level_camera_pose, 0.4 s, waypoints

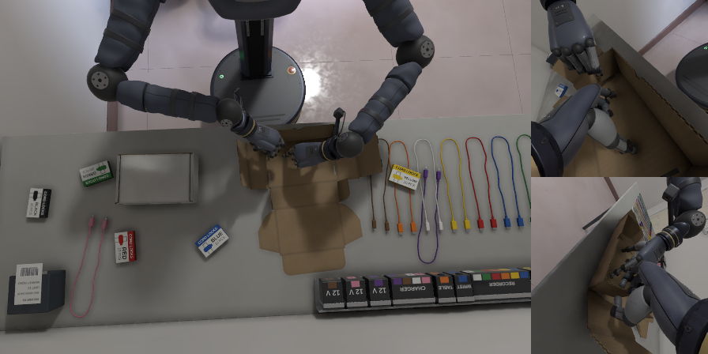R 16 925 215, 1 93 -38, 100 -1 -1, 8, tips 17 30 107, 18 63 108, 6 43 70, -9 40 64, -21 38 58. L 135 966 209, 1 100 -1, 100 -1 1, 72, tips 15 11 123, 15 -108 123, 7 -43 74, -10 -40 66, -21 -39 59. Base. Camera 1778, 1 99 14, 100 -1 0
R504731304501593462600499499008t500500500i500500500m500500500r500500500l500500500 L534741302501600499600499501072t500500500i500500500m500500500r500500500l500500500 B500500500

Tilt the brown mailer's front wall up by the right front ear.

R503721297500593463600500499019t500494500i499507500m500501510r499500501l500500502 L534744303502600500600498500057t507498501i505500500l501501499
